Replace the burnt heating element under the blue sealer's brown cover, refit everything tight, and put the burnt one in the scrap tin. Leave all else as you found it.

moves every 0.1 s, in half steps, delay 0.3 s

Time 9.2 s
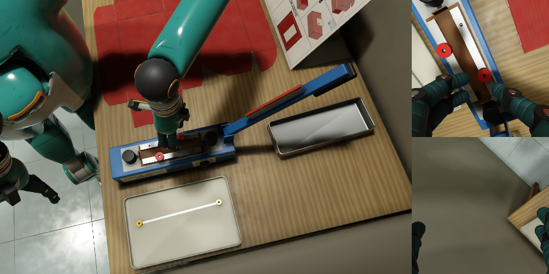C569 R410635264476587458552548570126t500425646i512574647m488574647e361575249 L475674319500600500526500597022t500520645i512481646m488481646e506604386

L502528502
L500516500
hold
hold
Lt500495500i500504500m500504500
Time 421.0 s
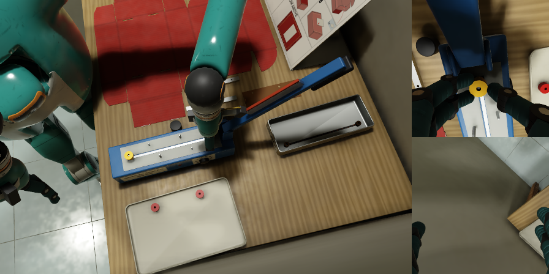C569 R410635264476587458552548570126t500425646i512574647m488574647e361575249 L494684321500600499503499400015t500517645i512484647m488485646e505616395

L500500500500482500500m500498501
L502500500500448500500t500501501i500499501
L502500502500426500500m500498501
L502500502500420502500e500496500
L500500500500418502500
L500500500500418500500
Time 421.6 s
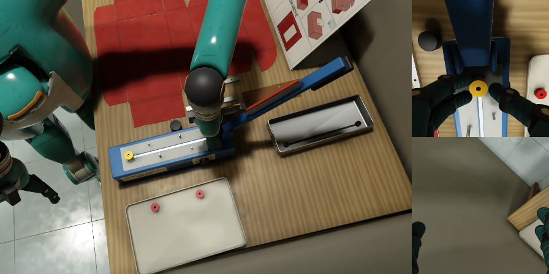C569 R410635264476587458552548570126t500425646i512574647m488574647e361575249 L494684321500600499521499402019t500519645i512482646m488483646e505616395

L500500502500436500500t500494500i500505500m500504500
L500500502500466500500
L502500500500486500500t500494500i500505500m500505500
L500500500t500500499i500505500m500505500
L500500500500516500500t500495498i500503499m500502499
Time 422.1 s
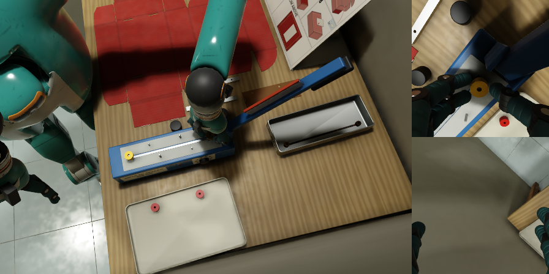C569 R410635264476587458552548570126t500425646i512574647m488574647e361575249 L494684321500600500581499442017t500517646i512483647m488483646e505616395

L500500500500552500500t500487494i500509496m500508496
L500500498500576500500t500479490i500514493m500513494
L498500498500584500500t500478489i500515493m500515494
L496500500500586498500t500479490m500514494
L496498500500586498500
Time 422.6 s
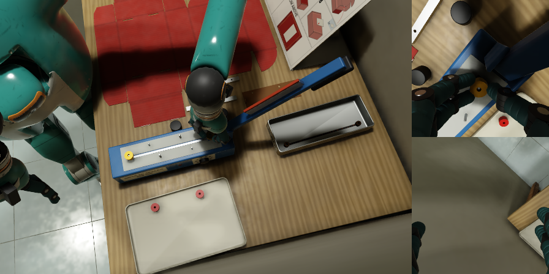C569 R410635264476587458552548570126t500425646i512574647m488574647e361575249 L494684321500600500573500431012t500515646i512487647m488486646e505616395

L498498500500568500500
L498498500500534500500
hold
hold
Lt500484493i500512495m500510496
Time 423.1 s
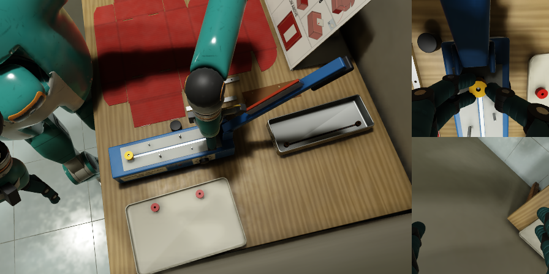C569 R410635264476587458552548570126t500425646i512574647m488574647e361575249 L494684321500600499505499400010t500514645i512487646m488488645e505616395

Lt500495498i500504499m500503499
Lt500501500i500499500m500499500
Lt500502500i500498500m500498500
Lt500503500i500497500m500497500
Lt500503500i500497500m500496500
Li500497500
hold
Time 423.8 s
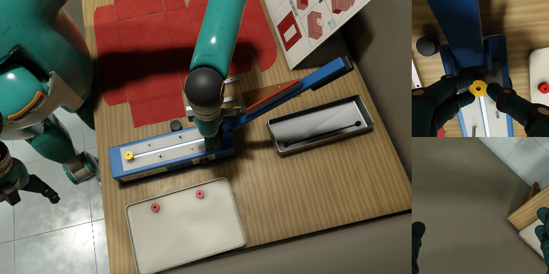C569 R410635264476587458552548570126t500425646i512574647m488574647e361575249 L494684321500600499504499400014t500516645i512484647m488486646e505616395

Lt500502500m500498500
hold
Lm500498501
hold
Li500499500
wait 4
L500502500
hold
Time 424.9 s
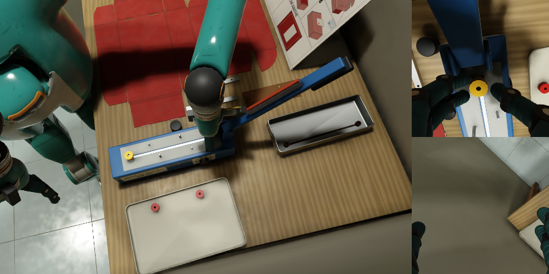C569 R410635264476587458552548570126t500425646i512574647m488574647e361575249 L494684321500600499503499400024t500521645i512480647m488480647e505616395

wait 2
L500484502t500509500i500492500m500492500
L498470508500498500500
L493470520500486500500
L488478535502474500500t500502500
L486488545500468500500e492468538
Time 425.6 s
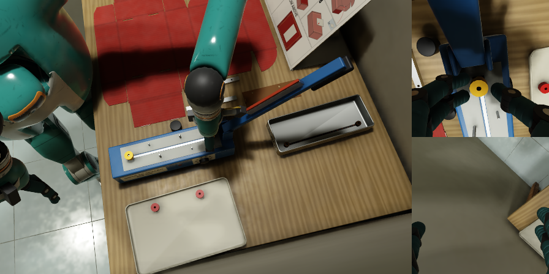C569 R410635264476587458552548570126t500425646i512574647m488574647e361575249 L494683321500600499503499400027t500523646i512478647m488479647e505615395

L484494547500466502500
L484498547500466502500
L486498547500466500500
L490500549500466500500
L498500546500468502500
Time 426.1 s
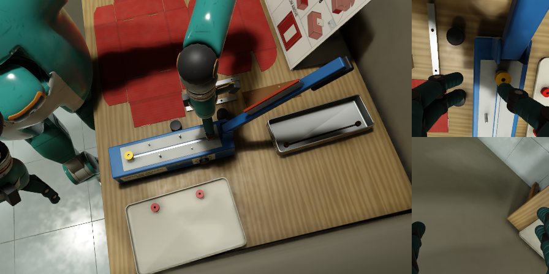C569 R410635264476587458552548570126t500425646i512574647m488574647e361575249 L490677331500600500529500404040t500529646i512472647m488472647e503607406

L516500537500468502500
L531502528500466500500
L543504516502466500500
L546508504502468502500
L542518498500468500500
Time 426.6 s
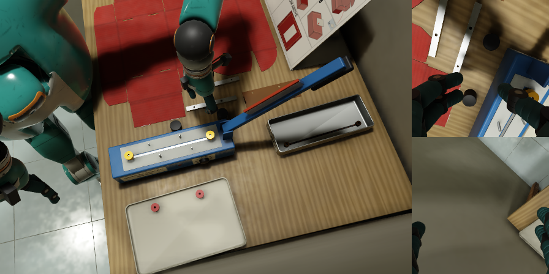C569 R410635264476587458552548570126t500425646i512574647m488574647e361575249 L491677343500600499557499418040t500529646i512472647m488472647e498599416

L534530498500468500500
L522544499500480500500
L512554499500492500500
L506554500
L502546498
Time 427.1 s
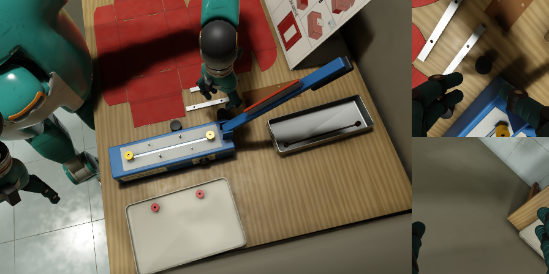C569 R410635264476587458552548570126t500425646i512574647m488574647e361575249 L502682344499600500579501439040t500529646i512472647m488472647e499602415

L500534500
L498526500
L500514500
hold
hold
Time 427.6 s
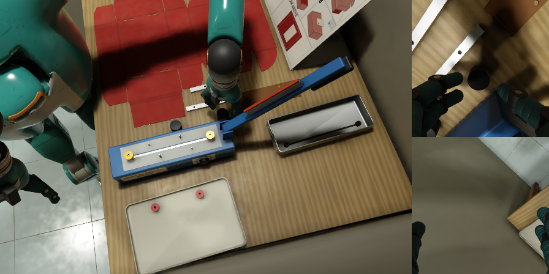C569 R410635264476587458552548570126t500425646i512574647m488574647e361575249 L503695344500600500580501440040t500529646i512472647m488472647e501608413

hold
L498514498t500497499i500502499m500503499
L498526498t500489497i500508498m500509498
L498530498t500496499i500503499m500504499
L500524500t500502501i500500501m500499501
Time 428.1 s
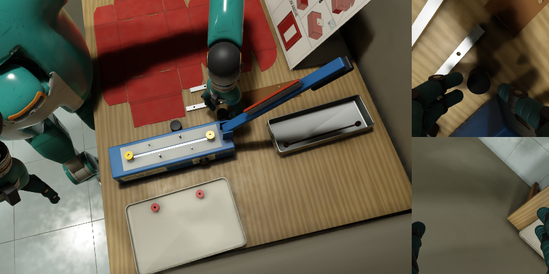C569 R410635264476587458552548570126t500425646i512574647m488574647e361575249 L503696344500600500580500440040t500529646i512472647m488472647e501608413

L500514500m500496501
Li500498501
hold
Lt500496500i500504500m500504500
Lt500495500i500505500m500505500
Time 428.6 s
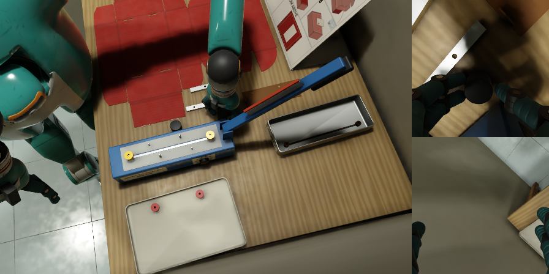C569 R410635264476587458552548570126t500425646i512574647m488574647e361575249 L503702343500600500580500440036t500527645i512474647m488474647e501612412

Lt500495500i500505500m500505500
Lt500495500i500505500m500505500
Lt500501500i500502500m500505500
Lt500492497i500506498m500506498
Lt500476489i500517493m500517493
Lt500464480i500527488m500525488
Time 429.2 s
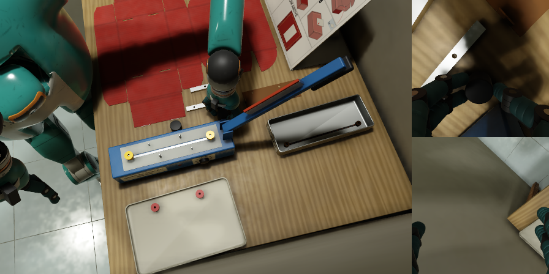C569 R410635264476587458552548570126t500425646i512574647m488574647e361575249 L503702343500600500580500440026t500522646i512479647m488479647e501612412

Lt500467482m500525489
Lm500526489
Lm500526488
hold
hold
